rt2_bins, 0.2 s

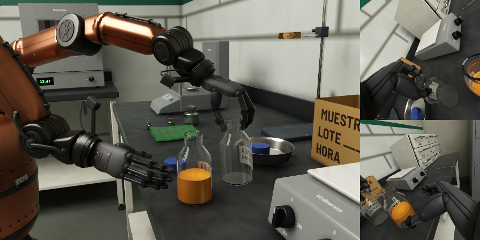R 691 12 90, 53 77 -35, 82 -57 0, 81, tips 13 -11 103, 18 89 104, 3 90 105, -11 90 102. L 782 171 136, 18 6 -98, -98 -9 -19, 29, tips 13 -16 105, 18 -56 106, 3 -60 106, -10 -53 102. Camera 1016 -453 310, -49 84 -24, 87 50 -3

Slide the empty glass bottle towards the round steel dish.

0 128 128 128 128 128 128 0 128 128 128 128 128 128 128 128 128 128 128 128 128 128 128 128 128 128 210 128 127 127 128 129 127 129 129 128 128 128 128
